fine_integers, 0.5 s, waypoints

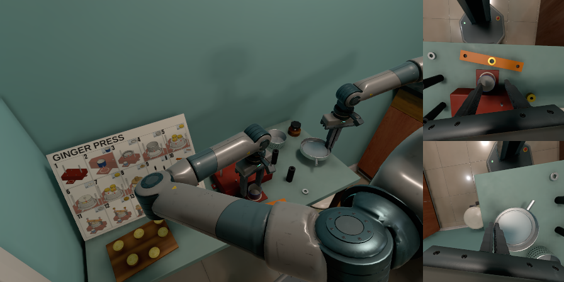R 419 -351 69, 0 0 -100, 44 90 0, 5. L 448 80 70, 0 0 -100, -2 100 0, 64. Base. Camera 52 491 841, 62 -39 -68, -56 -83 -4
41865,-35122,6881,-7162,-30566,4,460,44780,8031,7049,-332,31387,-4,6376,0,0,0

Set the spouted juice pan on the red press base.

48589,-19996,18573,-3299,-31237,-73,0,46439,28813,7781,-3018,31237,74,4876,-1,-14,-6
